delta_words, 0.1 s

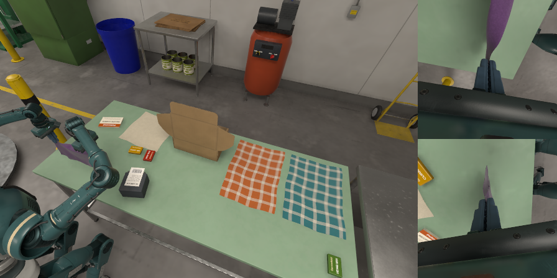R -586 859 673, 0 100 0, -36 0 -93, 2. L -824 860 761, -1 100 1, -36 0 -93, 2. Base. Camera 1857, 2 74 68, 100 -2 0

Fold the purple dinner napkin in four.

R right 1 down 5 away 2 close 2 L right 1 down 5 away 2 close 1 B500500500
